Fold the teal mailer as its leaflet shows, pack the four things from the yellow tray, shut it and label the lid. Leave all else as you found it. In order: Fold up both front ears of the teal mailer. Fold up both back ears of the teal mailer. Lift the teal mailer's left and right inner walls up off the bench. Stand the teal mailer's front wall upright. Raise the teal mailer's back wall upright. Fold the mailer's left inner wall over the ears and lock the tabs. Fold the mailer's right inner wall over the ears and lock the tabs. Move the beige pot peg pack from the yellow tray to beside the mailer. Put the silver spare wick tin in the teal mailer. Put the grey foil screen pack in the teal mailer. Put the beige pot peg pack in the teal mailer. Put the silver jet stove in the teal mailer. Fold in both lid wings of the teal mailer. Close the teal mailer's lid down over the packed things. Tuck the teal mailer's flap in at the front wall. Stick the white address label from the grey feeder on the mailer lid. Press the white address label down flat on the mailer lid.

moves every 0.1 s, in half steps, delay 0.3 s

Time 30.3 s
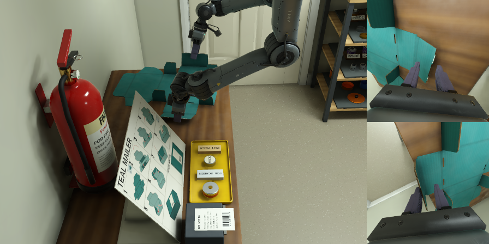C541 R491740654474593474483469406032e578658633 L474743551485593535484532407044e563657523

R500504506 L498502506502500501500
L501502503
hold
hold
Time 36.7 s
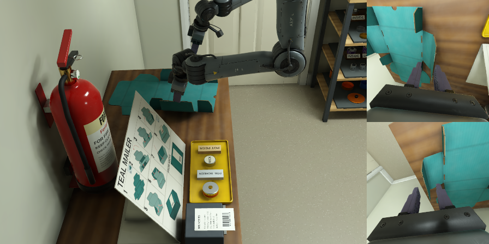C541 R494722634470595512483508402042e589653660 L478721555481593532465525410036e566657510

R555554448513500541500e534524429 L560510558480560533500
R542554449518500538500 L554522562480562533500
R533546457516498533500 L548532568477564534500
R521528471509498522500 L545536569474564535500
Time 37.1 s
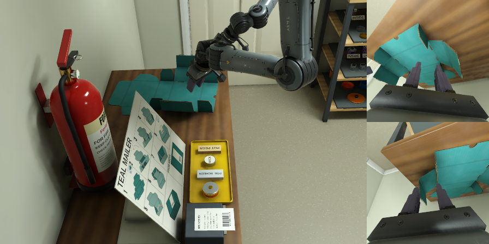C541 R512729625442580512484503401042e600645673 L493721568471591528424496435036e565653485

R512514485504500512500 L544534571477562534500
R504506495 L540532566478558530500
L533528555482548525500
R500500500500500500500 L523518536488532517500
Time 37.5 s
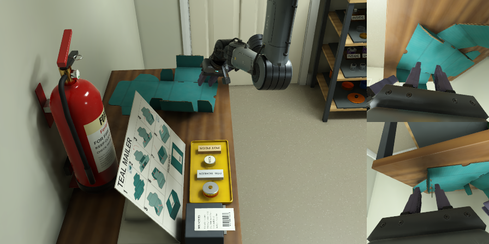C541 R518737617426565518484508402036e604651657 L503728582461587529408466480036e548651483

L512508519493516508500
L506504506
L502500501500502500500
hold
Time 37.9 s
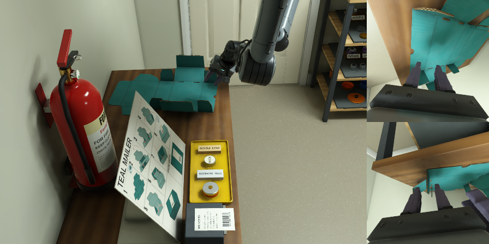C541 R519738616425564518484509402036e604651655 L509733593456584532414450513036e539653493

L500500500
R490506503
R466526507
R446544508
